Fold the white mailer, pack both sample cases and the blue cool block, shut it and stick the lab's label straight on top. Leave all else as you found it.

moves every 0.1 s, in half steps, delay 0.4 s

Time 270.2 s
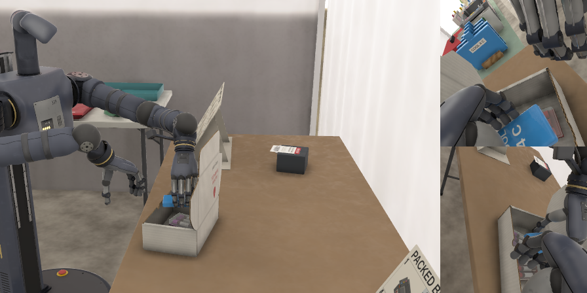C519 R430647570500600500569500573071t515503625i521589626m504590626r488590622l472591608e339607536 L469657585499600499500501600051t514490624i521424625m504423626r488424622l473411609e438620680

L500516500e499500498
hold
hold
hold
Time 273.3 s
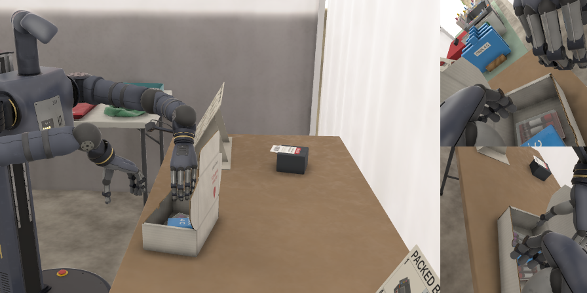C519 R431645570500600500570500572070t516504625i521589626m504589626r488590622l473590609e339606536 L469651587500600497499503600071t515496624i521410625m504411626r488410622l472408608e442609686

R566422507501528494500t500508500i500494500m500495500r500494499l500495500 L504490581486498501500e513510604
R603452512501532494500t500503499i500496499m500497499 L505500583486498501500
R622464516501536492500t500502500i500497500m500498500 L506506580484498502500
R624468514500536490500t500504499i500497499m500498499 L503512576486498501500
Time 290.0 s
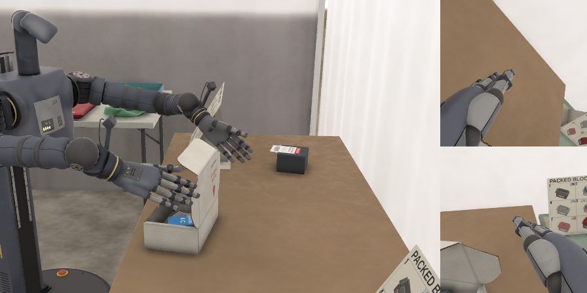C519 R463627534530573562592495462029t556604574i527641600m504654602r483643600l460622586e350602539 L504627619517524404421446472030t556396574i527355595m504347602r482355597l460377585e447623729

R555502525552538514500r499502497e536494519 L504496499500498500500
R556502526551538513500i500501499e534492520 L504496499
R551500530545532512500e532494521 L501498492
R539500541530522508500i500501499r500501498e522492514 L496500474
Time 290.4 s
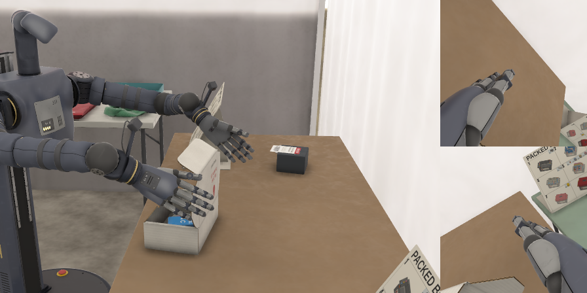C519 R476627539542549576579522442029t556604575i527642599m504654602r483645598l460622586e359603543 L505626619518524405421446472030t556396574i527355595m504347602r482355597l460377585e447623729

R521498546515512504500r500501498e500486503 L486500463
R495500541r500501498 L471500469
R473498531503502500500i500500499 L461498484
R464498528 L457500492
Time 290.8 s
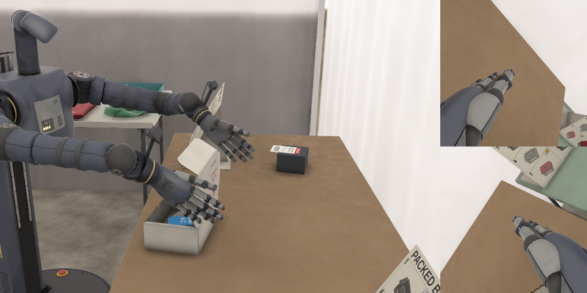C519 R487626546557527577560551438030t556604575i527643598m504654602r482644599l460622586e367602548 L506626618519524405421446471030t556396574i527355595m504347602r482355597l460377585e447623727

R464500528 L458500493
R467500529i500499500 L459500490
R471500535500498500500i500499500 L459500485
R477500544i500503496 L458498476
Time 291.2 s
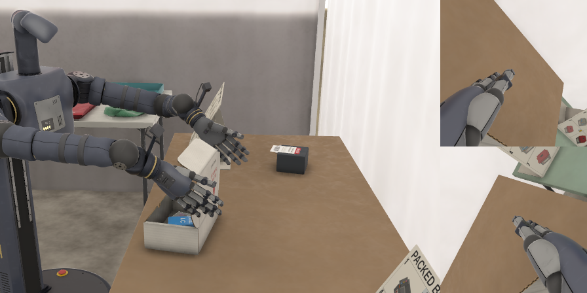C519 R486626554560524576557554438029t556604575i527642599m504654602r482642601l460622586e364599546 L500626612519524405421446471030t556396574i527355595m504347602r482355597l460377585e447623723

R483500549e487472499 L461498469
R491502549r500503496l500497503e495470504 L467500465l499502503
R498502548l500497503e501478504 L475502461l499502503e494520460
R504502546r500503495l500498503e509480509 L480502455l499503504e491524453
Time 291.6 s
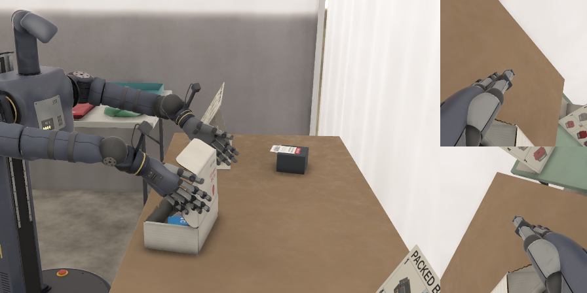C519 R479626559561525576557553437027t556604575i526638603m504654602r483643600l460625583e356595542 L492626610519525405421447470030t556396574i527355595m504347602r482355597l460375582e447625723

R506500543e513480511 L485502459l500502502e489524454
R506498535r499503497 L489498468l500501501e489520461
R505500524r500501499l500499502 L492500479e491514474
R503500515r499500499 L495500486l501503503e495508486
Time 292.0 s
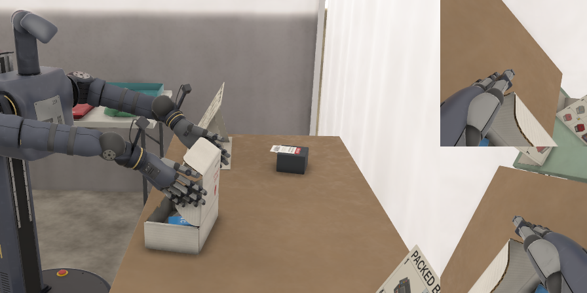C519 R476626567560524576557554438028t556604575i526640601m504654602r483643601l460622585e354590542 L486626604519525405421447470030t556396574i527355595m504347602r482355597l460376584e446627717

Ri501502497r500498502l500498502 Li500501501m500500501l501503503
Rr499497503 Ll501503503
Ri500502497r499500499 Li500501501r499504505
Ri500502496r499500498 Ll501502503
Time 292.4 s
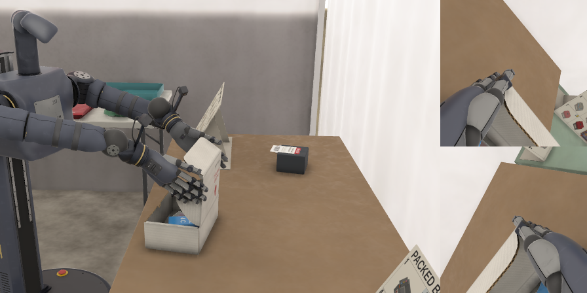C519 R477626574561524576557554437029t556604575i526642599m504654602r483646597l460623585e356585544 L483626598519525405421447470030t556396574i527355595m504347602r483352594l459376584e444630709

Ri500502496r498500497l500501498 Li500501501r499505506l501502503
Ri500502496l500501498 Lm500502502r499506506
Ri500502496r499497500l500502497 Lr499506507
Ri500501496r499499499l500502496 Ll500501501
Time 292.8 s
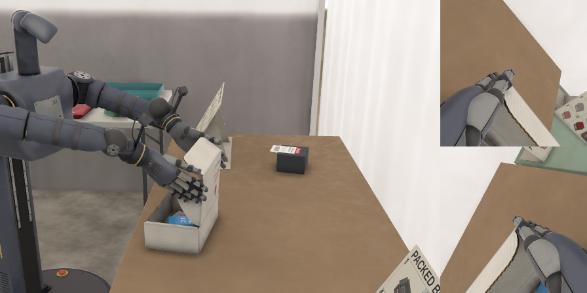C519 R477626574561525576556553437029t556604575i527642599m504654602r483645598l460620589e356585544 L483626598520525405421447469031t556396574i527355596m504345601r483352594l460378585e444631708

Ri500501495m500501499r500500499 Lr499506507l500501501
Ri500501496m500501499r500499501l500501496
Ri500499501m500500499 Lr499506507l500501500
Ri500501500m500499501l499502496 Lr499507507
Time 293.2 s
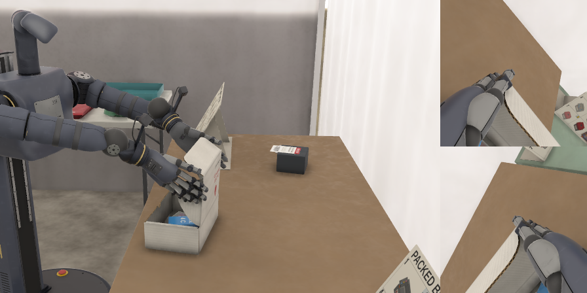C519 R477626574561525576557553437030t556604575i527644597m504654602r482644595l461621588e356585544 L483626598520525405421447469030t556396574i527356597m505346602r483353595l460378587e444631708

Ri500500501m500498502r501498504l499500500 Lm500500499l501500500
Ri500499502m500498502 Ll501501501
Ri500498504m500498502r501498504l500498503 Lr499507508
Ri500499503m500499501r500497504 L496498495m500499500r499508508l500500501
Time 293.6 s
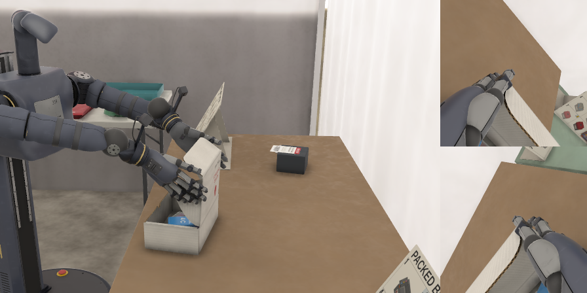C519 R477626574560525576557554437031t556604575i527644594m504656599r482646593l460623583e356585544 L483626598520525405421447469030t556396574i527356597m504347602r482354596l460379586e444631708

R495502511i500500501m500498501l500499503 L489500495l500501501
R488504514502498496500m500499500r500497504 L480504497496502498500r499508508l500499500e492522499
R476508515i500501498m500497501l500499502 L470508499r499508509e485538496
R470512517502496496500i500499500m499500498r500497505 L463512500494502499500r499508509l500499499e481548494
